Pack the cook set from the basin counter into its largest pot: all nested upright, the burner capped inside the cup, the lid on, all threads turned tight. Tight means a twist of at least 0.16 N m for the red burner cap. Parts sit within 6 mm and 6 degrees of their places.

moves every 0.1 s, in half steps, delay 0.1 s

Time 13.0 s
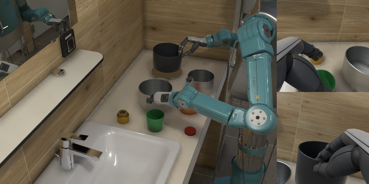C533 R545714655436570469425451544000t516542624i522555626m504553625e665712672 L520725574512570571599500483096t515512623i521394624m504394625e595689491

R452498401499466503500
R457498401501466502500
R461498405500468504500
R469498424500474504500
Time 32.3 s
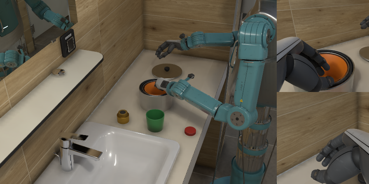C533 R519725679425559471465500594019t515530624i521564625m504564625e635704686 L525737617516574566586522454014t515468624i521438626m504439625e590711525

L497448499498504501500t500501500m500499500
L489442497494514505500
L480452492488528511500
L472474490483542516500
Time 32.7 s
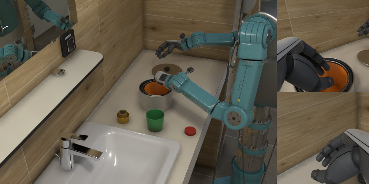C533 R520725679425559471465500594019t515530624i521564625m504564625e635704686 L523728617518576562582523448015t515468624i521438626m504438625e587710524

L466496486479550520500e398460479
L464506483477554521500e406460493
L464506483477554521500
L465506485478554523500
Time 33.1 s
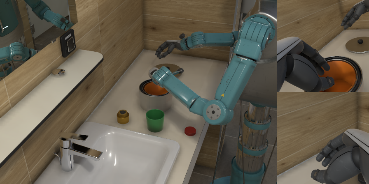C533 R519725679425559471465500594019t515530624i521564625m504564625e635704686 L517727613525588541553523419015t515468624i521438626m504438625e566703520

L468506490478554523500
L471508497477554521500
L476510506477554521500
L480510517478554523500
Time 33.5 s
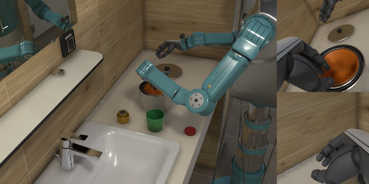C533 R519725679425559471465500594019t515530624i521564625m504564625e635704686 L510729610521596517513514402015t515468624i521438626m504438625e550695526

L484510526476554524500
L490510537476554524500
L494512544476554524500
L497512551478554523500
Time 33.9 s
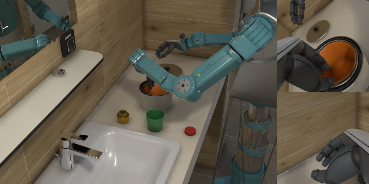C533 R519725679425559472465500594019t515530624i521564625m504564625e635704686 L506732616506600494472496404015t515468624i521438626m504438625e540689540

L501512554479550520500
L502514546482542518500
L501520536487532514500
L500530521493518508500
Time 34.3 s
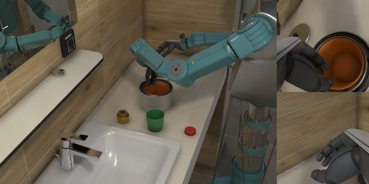C533 R519725679425559471465500594019t515530624i521564625m504564625e635704686 L506735625488597481443478421015t515468624i521438626m504438625e535683558

L500538509497506504500
L500538500498502501500
L499528498
L496514500
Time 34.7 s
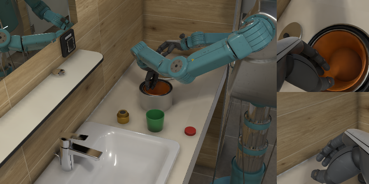C533 R519725679425559471465500594019t515530624i521564625m504564625e635704686 L505743627484597479439474425015t515468624i521438626m504438625e537682565

L493506499
L490500498
L490500498
L490500498
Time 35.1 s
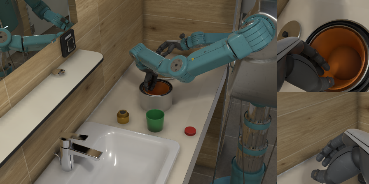C533 R519725679425559471465500594019t515530624i521564625m504564625e635704686 L504743627484597480439474425015t515468624i521438626m504438625e537682566

L492500497
hold
hold
hold
L501482502
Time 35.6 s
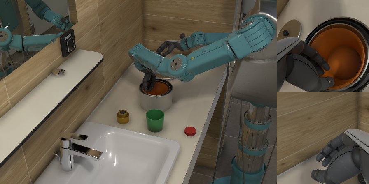C533 R519725679425559471465500594019t515530624i521564625m504564625e635704686 L503744626484597480439474425015t515468624i521438626m504438625e536681566

L504462500t500503501i500497500m500497501
L508442489503496501500t500509500i500491499m500491500
L511436469502492499500t500514500i500486500m500486500
L521460432504486498500t500517500i500483500m500485500
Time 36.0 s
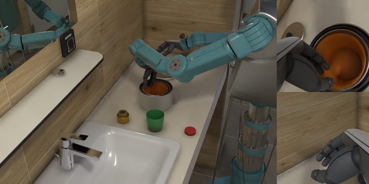C533 R519725679425559471465501594019t515530624i521564625m504564625e635704686 L503736626484597480440475424020t515471625i521436625m504435626e535681562

L533492399507478496500t500517500i500483500m500483500
L554510388509474495500t500512500
L573510394510474497500
L588508404508474498500
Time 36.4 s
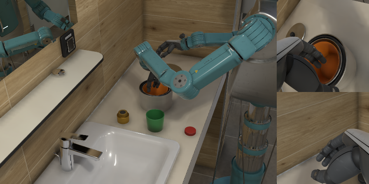C533 R519725679425559471465501594019t515530624i521564625m504564625e635704686 L510732608488598483451479415059t515490625i521416625m504416625e539687538

L593506410507474496500
L594508412509474495500
L594508412509472495500
L592512413509472495500e565420378
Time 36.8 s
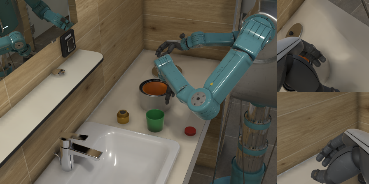C533 R519725679425559471465501594019t515530624i521564625m504564625e635704686 L530733588492599487469485406063t515492624i521414625m504414625e552686508

L587520420509472495500e539380394
L566548441511466494500e525400431
L543576462515458494500e538466464
L521578480513464495500e546518485
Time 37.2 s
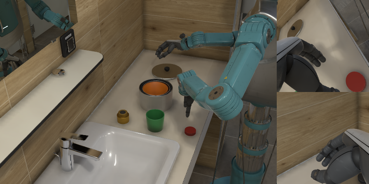C533 R519725679425559471465500594019t515530624i521564625m504564625e635704686 L547739571497600493491493401063t515492624i521414625m504414625e562666486

L509560491510474497500
L502534499
L500512500500496500500
hold
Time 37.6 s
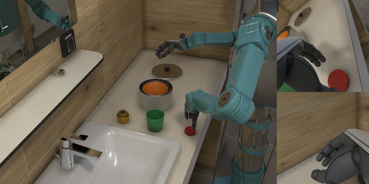C533 R519725679425559471465500594019t515530624i521564625m504564625e635703686 L550751569501600500511500401063t515492624i521414625m504414625e570670484

hold
L500516500
L500532500
L500538500
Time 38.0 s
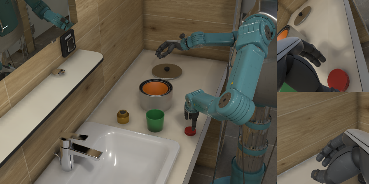C533 R519725679425559471465500594019t515530624i521564625m504564625e635703686 L550753569500600500511500401063t515492624i521414625m504414625e570671485

L499534498
L502532499
L500526500t500496500i500503500m500503500
L500516500t500494500i500506500m500505500
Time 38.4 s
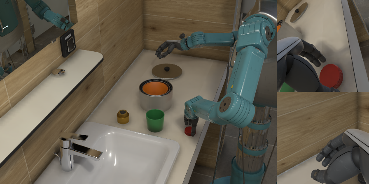C533 R519725679425559471465500594019t515530624i521564625m504564625e635704686 L550761569501600500511500401063t515492624i521414625m504414625e572677487

hold
Lt500495500i500505500m500505500
Lt500496500i500505500m500505500
Lt500496500i500505500m500505500
